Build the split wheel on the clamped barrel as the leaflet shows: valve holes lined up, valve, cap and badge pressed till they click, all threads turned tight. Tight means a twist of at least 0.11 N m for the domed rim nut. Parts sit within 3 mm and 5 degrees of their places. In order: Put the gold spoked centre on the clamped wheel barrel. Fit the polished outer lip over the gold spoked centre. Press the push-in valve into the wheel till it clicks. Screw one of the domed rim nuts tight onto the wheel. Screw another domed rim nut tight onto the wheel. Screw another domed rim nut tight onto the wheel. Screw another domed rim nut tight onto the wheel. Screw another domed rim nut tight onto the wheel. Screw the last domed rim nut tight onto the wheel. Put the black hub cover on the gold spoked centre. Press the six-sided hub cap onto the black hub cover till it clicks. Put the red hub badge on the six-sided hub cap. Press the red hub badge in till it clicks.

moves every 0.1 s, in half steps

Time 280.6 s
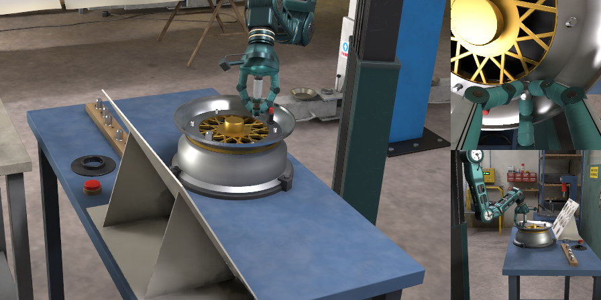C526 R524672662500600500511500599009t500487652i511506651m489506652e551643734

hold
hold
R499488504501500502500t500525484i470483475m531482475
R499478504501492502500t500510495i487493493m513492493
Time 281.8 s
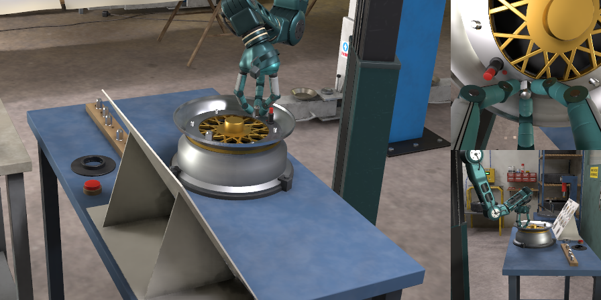C526 R524672662500600500421500562015t500483653i514508652m487508653e543640725

Rt500501499i499500499m501499499
R501498502500500500500t500511495i488493493m513493492
Rt500518491i478488487m521488485
Ri478487486
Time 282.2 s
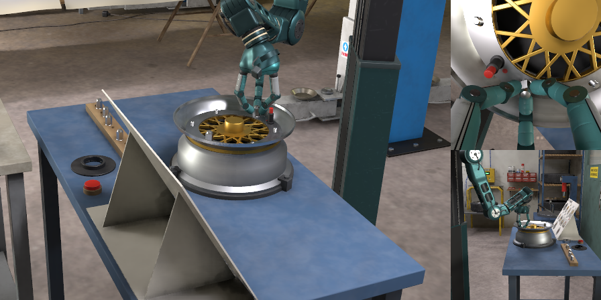C526 R524672663500600500420500560011t500485652i513507652m490506651e543639725

Rt500519490i476486484m522487484
Rt500522487i473484480m526485480
Rt500525484i470482476m529483476
Rt500527482i467481472m531482472
Rt500530479i464479467m534481468
hold
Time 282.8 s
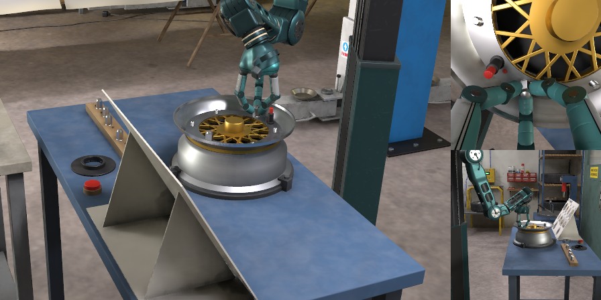C526 R524672663500600500420500560009t500486651i512507651m491505651e543639725

R499498498500508500500
R497498497500520500500t500529480
R497498497500534500500
R497498497500546500500
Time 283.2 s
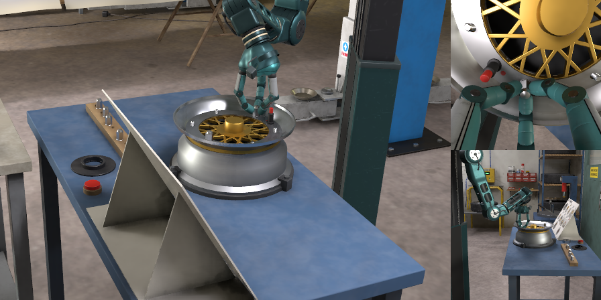C526 R524672663501600501431500572009t500485651i512507651m492505650e543640726

R496498495501554502500
R499500496500494500500i466480469m530482472
hold
Ri466480469m528483473
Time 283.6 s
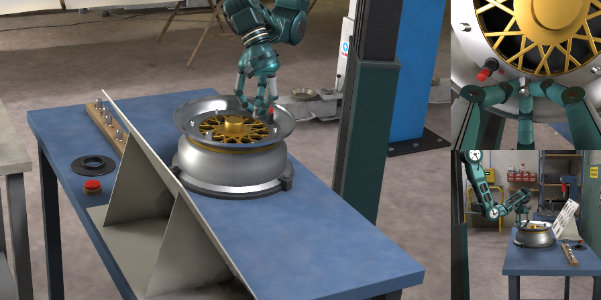C526 R524672664501600501432500573007t500484652i510506650m494503649e544640727

hold
Rt500532478m527484474
Ri467479469m527483474
R499502496i467479469
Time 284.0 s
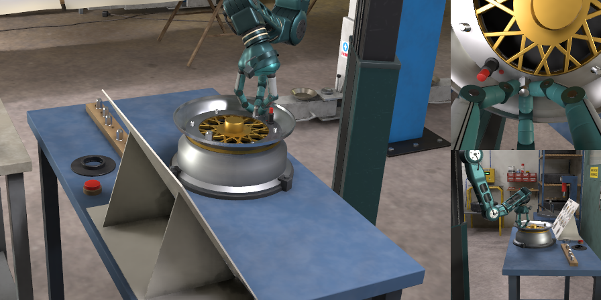C526 R524672664501600501432500573007t500484652i510506650m494503649e544640727

Ri467479469m527483475
Ri467479469m526483475
Rt500533478i468478469m526483475
Rt500530481i470480473m524484478
R499500496t500514493i485490490m512492492
R500500494t500499500i499500500m500500501
R500500492t500499500i501500500m499500500
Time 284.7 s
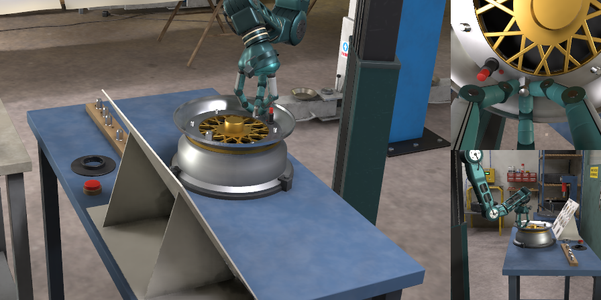C526 R524672664501600501432500573009t500483652i511506651m493504651e544640727

Rt500499500i501501500m499501499
Rt500499499i501501499m499500498
Rt500497499i502501499m499501498
hold
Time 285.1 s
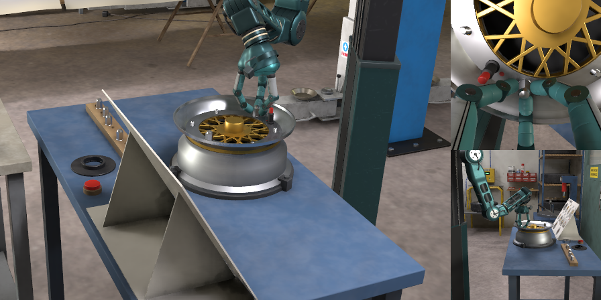C526 R524672663501600501432500573015t500480652i514508651m490506650e544640727

Ri502501500
R501498502t500501500i501500500
R501496502t500502500
R498478501m502499499
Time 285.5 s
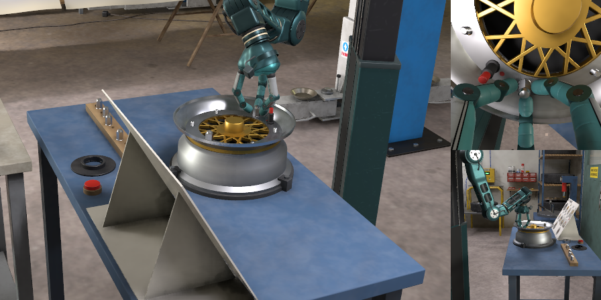C526 R524671663501600501432500573017t500480651i515509651m489506650e544640727

R494454500498504501500
R470444505489514505500m501500500
R441450511476528511500t500499501i503502502m492504503
R422464517465536516500
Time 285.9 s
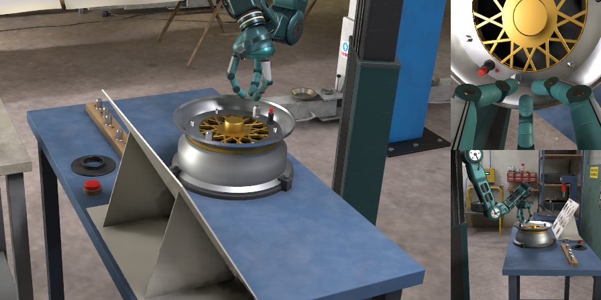C526 R518662664497600493440504580017t500480652i515509651m489506650e542640727

R415478517460538520500
R411488516462538520500
R406494513465540516500
R398500509476544511500
